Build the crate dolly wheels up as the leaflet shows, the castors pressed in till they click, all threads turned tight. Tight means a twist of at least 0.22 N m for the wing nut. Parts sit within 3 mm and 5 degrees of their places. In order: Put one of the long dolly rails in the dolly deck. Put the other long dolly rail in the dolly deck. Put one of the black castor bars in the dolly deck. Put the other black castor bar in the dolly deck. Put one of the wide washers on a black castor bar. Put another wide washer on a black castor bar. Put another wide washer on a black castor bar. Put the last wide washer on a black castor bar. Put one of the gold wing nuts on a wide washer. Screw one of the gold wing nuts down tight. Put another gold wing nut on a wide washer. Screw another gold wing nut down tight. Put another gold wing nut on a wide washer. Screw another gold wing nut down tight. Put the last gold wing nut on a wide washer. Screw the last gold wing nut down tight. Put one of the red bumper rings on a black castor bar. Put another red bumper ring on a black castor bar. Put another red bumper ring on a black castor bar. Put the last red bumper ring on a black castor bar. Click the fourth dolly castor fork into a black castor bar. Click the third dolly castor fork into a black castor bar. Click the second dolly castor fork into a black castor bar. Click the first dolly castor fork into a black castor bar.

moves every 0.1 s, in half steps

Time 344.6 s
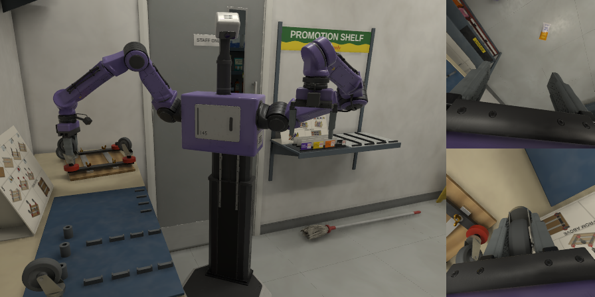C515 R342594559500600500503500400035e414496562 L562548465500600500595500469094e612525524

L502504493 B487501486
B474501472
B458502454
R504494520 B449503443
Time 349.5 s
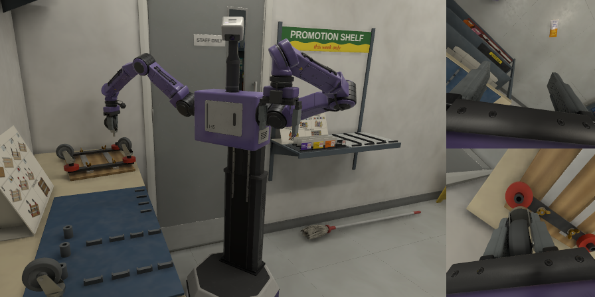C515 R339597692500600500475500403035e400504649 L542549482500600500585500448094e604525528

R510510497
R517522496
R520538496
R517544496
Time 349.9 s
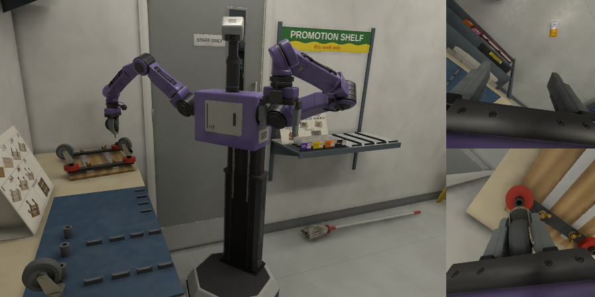C515 R340600692500600500475500403035e400504649 L542549482500600500585500448094e604525528

R512540498
R504530499
R502522499
R502516499
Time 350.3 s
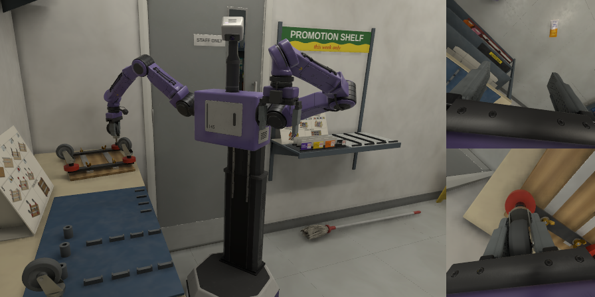C515 R342605692500600500475500403035e399505650 L542549482500600500585500448094e604525528

R502510499
hold
hold
R500500500
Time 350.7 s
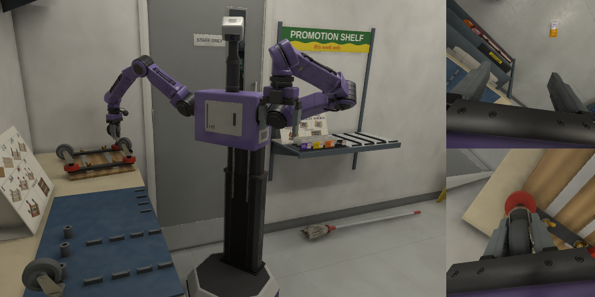C515 R342607692500600500475500403035e398506650 L542549482500600500585500448094e604525528

hold
hold
R500504500
R500512500
R500518500
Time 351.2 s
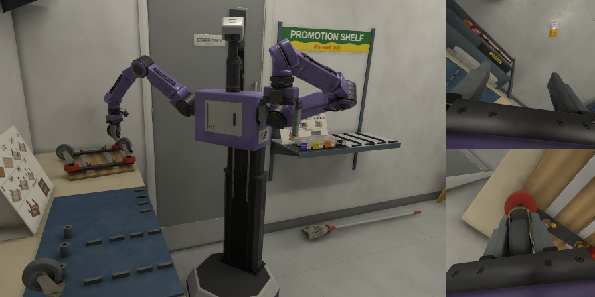C515 R342608692500600500475500403035e398506650 L542549482500600500585500448094e604525528

R500520500
R500520500
R500518500
R502514499
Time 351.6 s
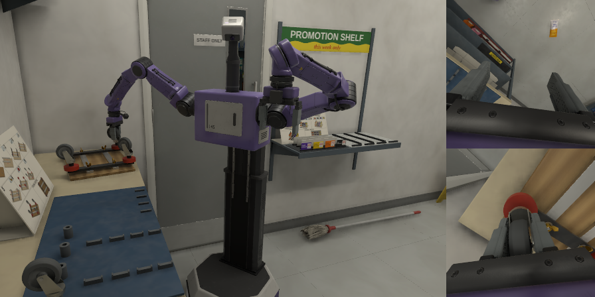C515 R342612692500600500475500403035e397508651 L542549482500600500585500448094e604525528

R502512499
R502512499
R502516499
R500520500
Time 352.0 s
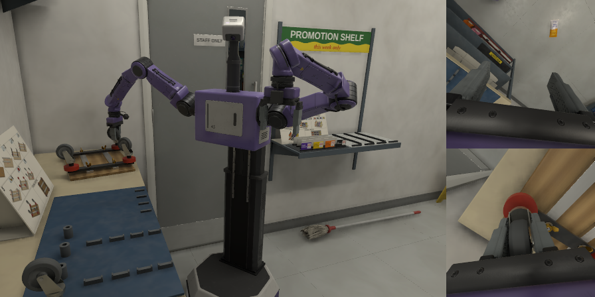C515 R342612692499600501475500403035e397508651 L543549482500600500585500448094e604525528

R500524500
hold
hold
R502512499
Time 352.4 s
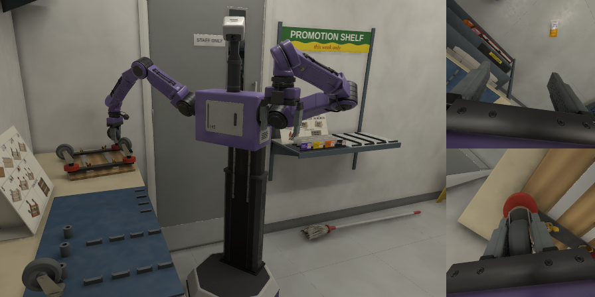C515 R342612692499600501475500403035e396509651 L543549482500600500585500448094e605525528

R502502499
R502496499
R502490499
R502488499
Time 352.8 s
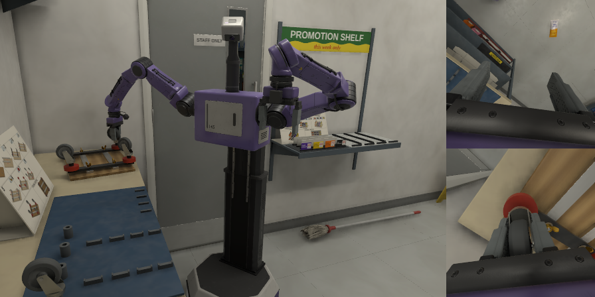C515 R342612692500600500475500403035e397508651 L542549482500600500585500448094e604525528

hold
hold
hold
R499490498500500500521
hold
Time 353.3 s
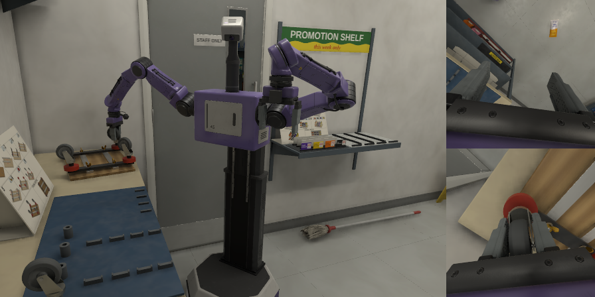C515 R342611692500600500475500403053e397508651 L542549482500600500585500448094e604525528

hold
R503502500
R501494502
R501478502e504492489
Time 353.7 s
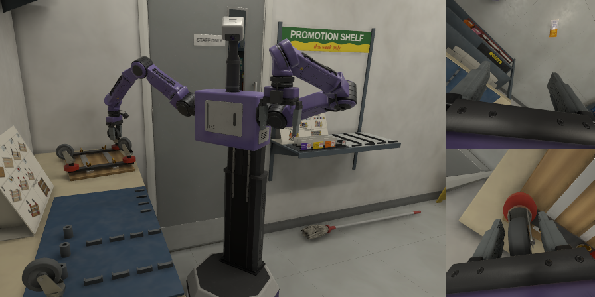C515 R342611692500600500475500403056e397508651 L542549482500600500585500448094e605525528

R500450500
R502420499
R501392492
R499374480500502500500e534460457
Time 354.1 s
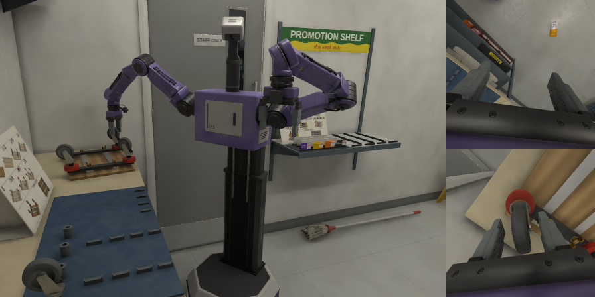C515 R342600692500600500475500403056e400503648 L542549482500600500585500448094e605525528

R497378464e534464447
R493400441e531472439
R491432412500504500500
R489464385
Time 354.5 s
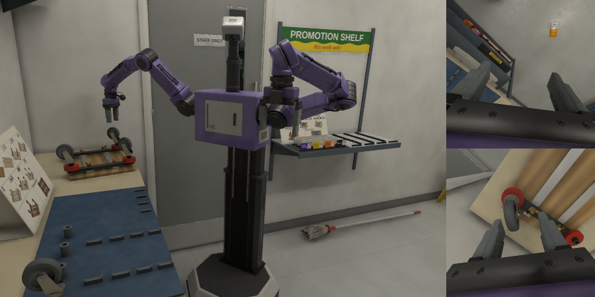C515 R341584686500600500474500403056e406498639 L542549482500600500585500448094e604525528

R486486362499506498500
R485496345
R485500335499506498500
R484500330e524508419
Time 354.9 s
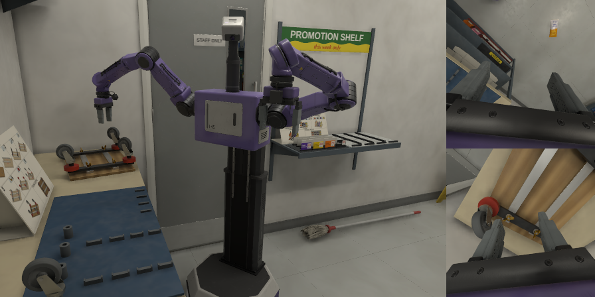C515 R339581661500600500471500404056e410497627 L542549482500600500585500448094e604525528

R485500329500506500500e522508428
R485500329499506498500e520512435
R484500328497506500500e518516442
R483500329497506500500
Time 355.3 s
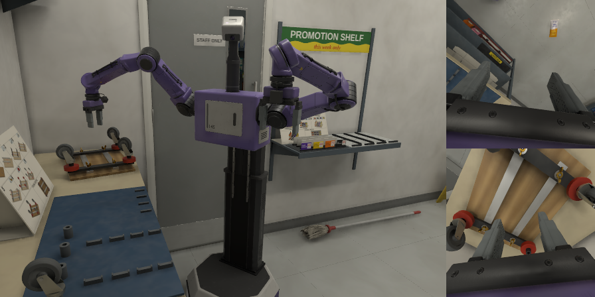C515 R336581634500600501468501405056e413498616 L542549482500600500585500448094e604525528

R485500329498506501500
R484500328498506501500
R485500329500506500500
R484502330e491546451
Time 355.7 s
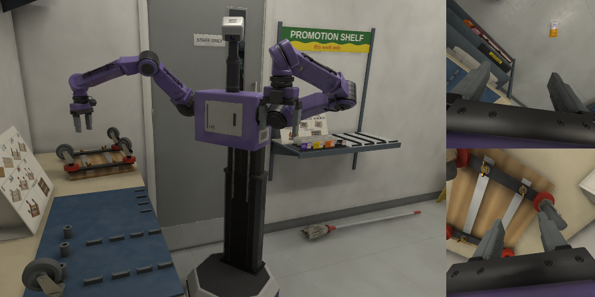C515 R334581607500600501465501406056e414503607 L542549482500600500585500448094e604525528

R486506342497504500500e485550456
R487516359497504500500
R491536387
R493558418
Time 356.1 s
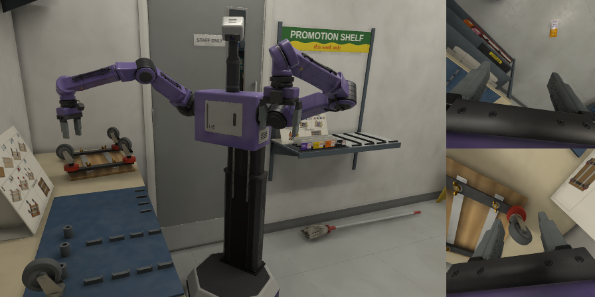C515 R332583583501600501463501407056e412511601 L542549482500600500585500448094e604525528

R494568448498502501500
R496564473
R497546487
R499526496
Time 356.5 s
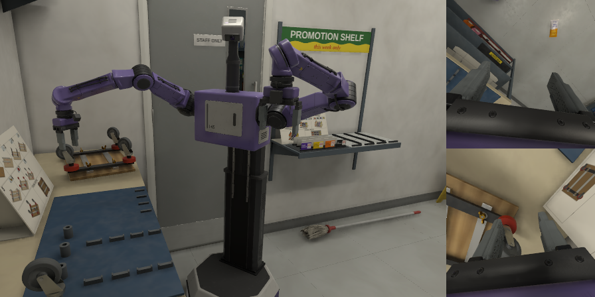C515 R331593576500600500462500408056e410518598 L542549482500600500585500448094e604525528

hold
hold
hold
hold
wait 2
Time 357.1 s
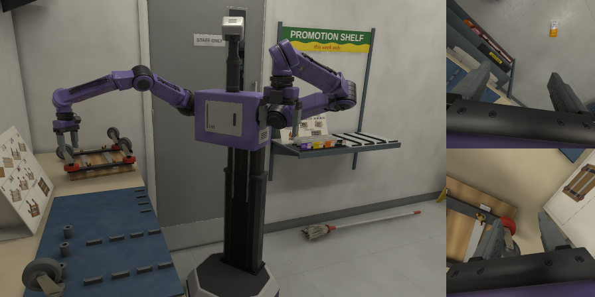C515 R331595576500600500462500407056e409518598 L542549482500600500585500448094e604525528

R498500501
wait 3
B501500501
B504500506
B510500516
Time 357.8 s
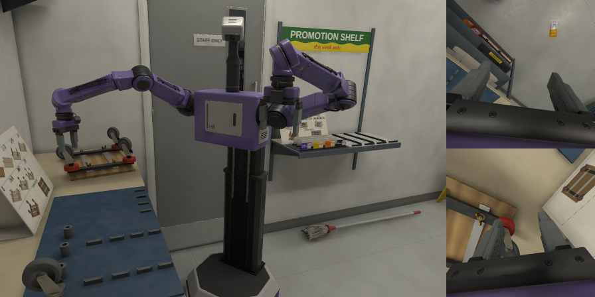C515 R331595575500600500463500407056e409518596 L543549482500600500586500449094e605525529

B518500527
L502504493 B526501535
R501502492 L502504493 B533501542
B539501550
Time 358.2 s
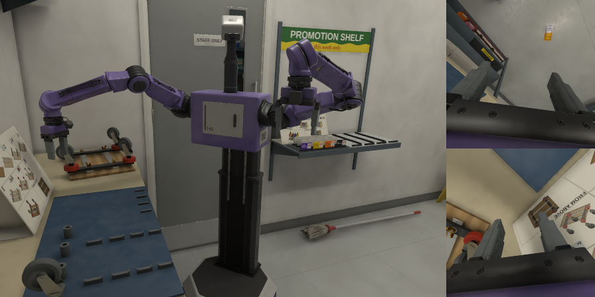C515 R334594543500600500474500403056e409518575 L556549477500600500591500460094e612525532

B544501558
R500500497 B547502567
L504502499 B550502573
R506498495 B551502576
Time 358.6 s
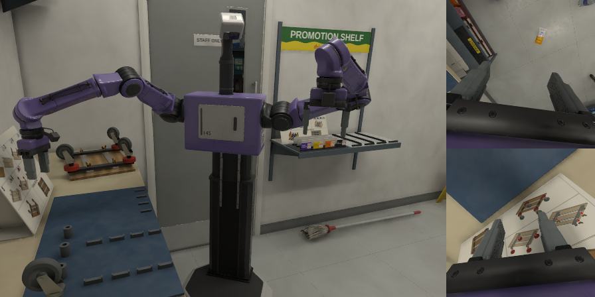C515 R346595491500600500494500400056e413518536 L577549471500600500598500479094e621526535

B551502577
B550503578
B548502576
B545502570
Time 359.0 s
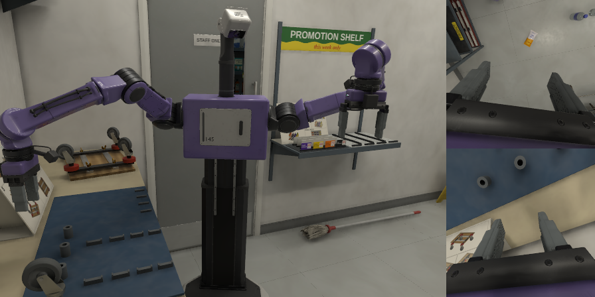C515 R372595436500600500517500401056e427518496 L601549469500600500600500501094e629526541

R500498503 B540502563
B534501555
R498498504 L500498503 B528501544
B521500533
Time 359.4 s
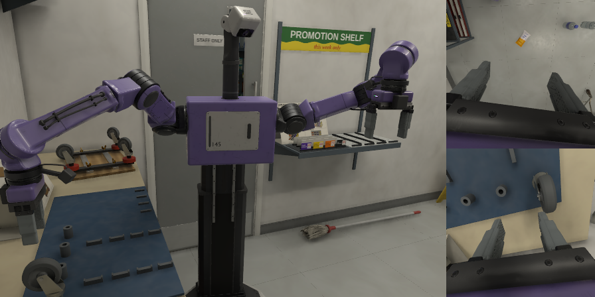C515 R398595402500600500532500405056e442518471 L619549471500600500599500517094e635526547

R494498505 L495496504 B513500523
hold
R492498506 L494496502
hold
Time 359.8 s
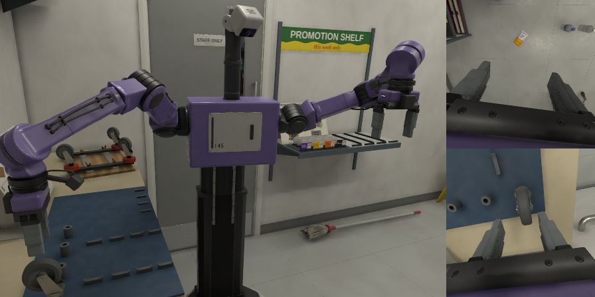C515 R403595396500600500536500407056e446518465 L622549472500600500598500520094e636526548

hold
R502500499
hold
hold
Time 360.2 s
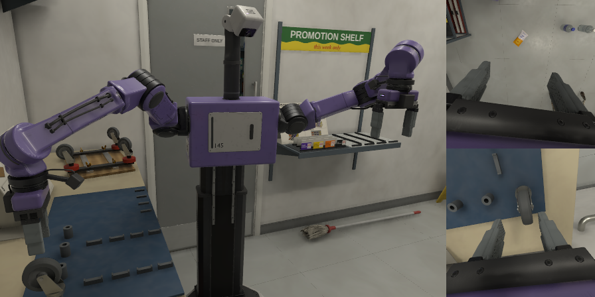C515 R404595396500600500536500407056e446518465 L622549472500600500598500520094e636525549

hold
hold
hold
hold
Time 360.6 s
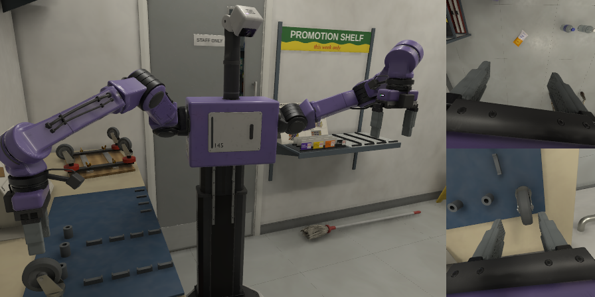C515 R404595396500600500536500407056e446518465 L622549472500600500598500521094e636525549

R510498497
R517496496500498500500
R523502494
R521512494
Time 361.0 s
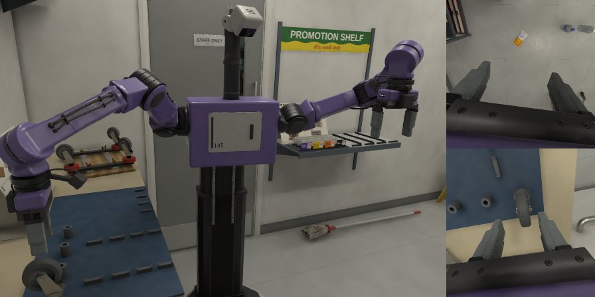C515 R406594395500600500536500407056e447518465 L622549472500600500598500521094e636525549

R515522496
R507524497
R502518499
R500510500
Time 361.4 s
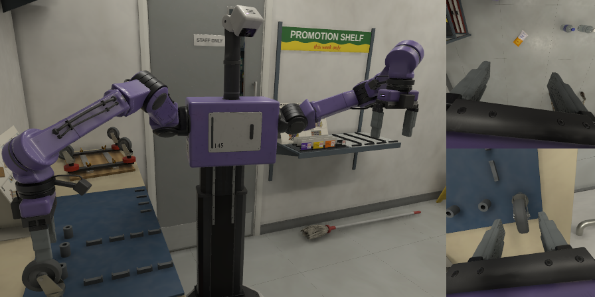C515 R408598395500600500537500407056e448519464 L622549472500600500598500521094e636525549

hold
hold
hold
hold
R500512500
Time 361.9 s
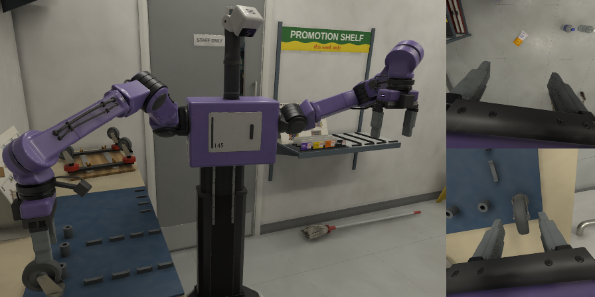C515 R408598395500600500537500407056e448519464 L622549472500600500598500521094e636525549

R500528500500498500500
R500550500
R500568500
R500578500
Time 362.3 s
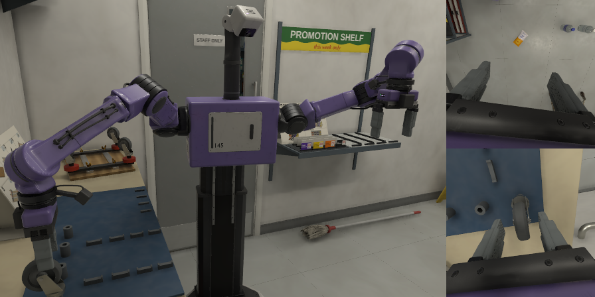C515 R408604395500600500537500407056e448522463 L622549472500600500598500521094e636525549

R500578500
R500568500
R500558500
R500544500e502528490
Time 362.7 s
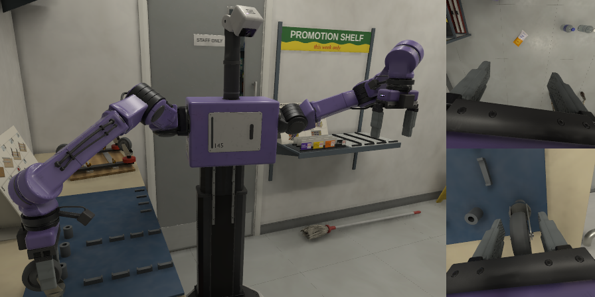C515 R408616395500600500537500407056e447528461 L622549472500600500598500521094e636525549

R500532500
R500518500
hold
hold
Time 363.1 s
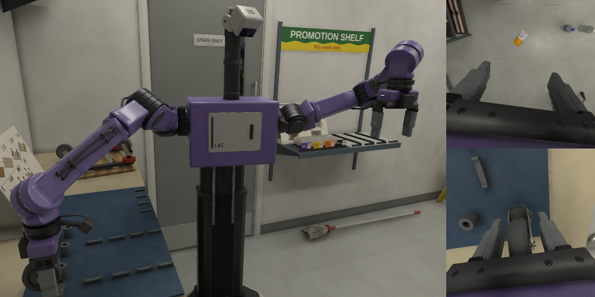C515 R408620395500600500537500407056e447530460 L622549472500600500598500521094e636525549

R500500500500500500460
R500500500500500500460
R500500500500500500461
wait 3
R500484500
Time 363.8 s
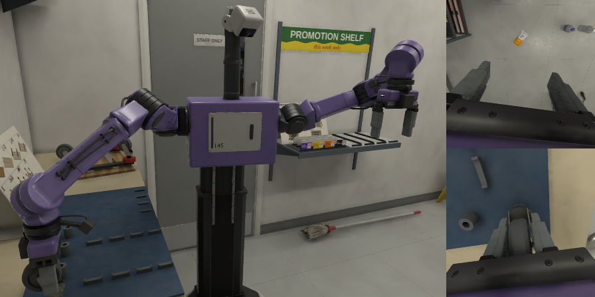C515 R408620395500600500537500407035e447530460 L622549472500600500598500521094e636525549

R500464500
R500430500
R498404504
R493382516
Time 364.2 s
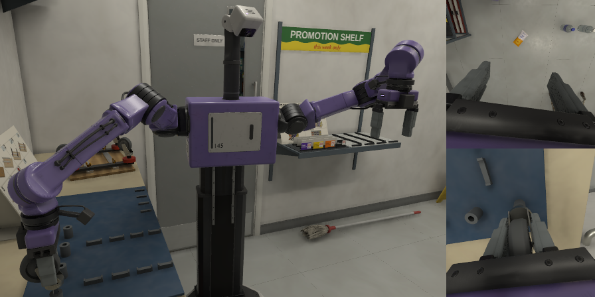C515 R408612394500600500537500407035e448526462 L622549472500600500598500521094e636525549

R485374533e509426534
R473380553500498500500
R462396574
R451418596
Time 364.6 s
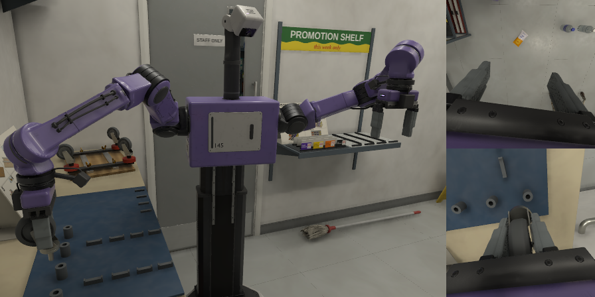C515 R404593401500600499538499408035e449513468 L622549472500600500598500521094e636525549

R441440615
R432462632e501436553
R425478643e497444551
R422490648e492452548
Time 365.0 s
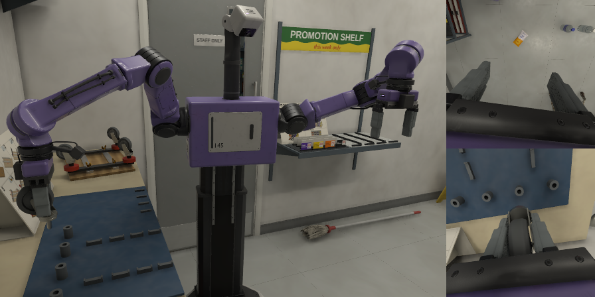C515 R394586420500600499538499408035e450502477 L622549472500600500598500521094e636525549

R422498648503498500500
R430502636
R442504619
R455506590
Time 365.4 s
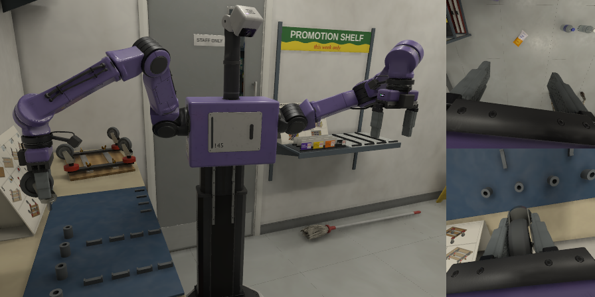C515 R383585442500600500539500408035e447496484 L622549472500600500598500521094e636525549

R469508564
R480506536
R491504518
R498500507500500500500
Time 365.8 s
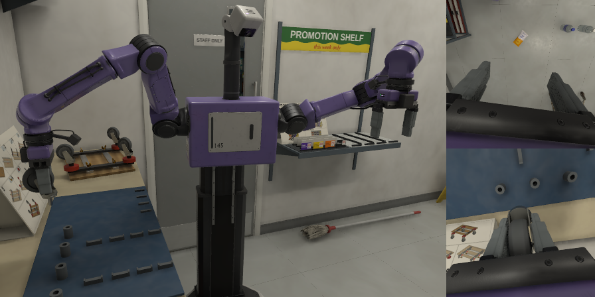C515 R379587449500600500539500408035e444494486 L622549472500600500598500521094e636525549

hold
hold
hold
hold
B499500500
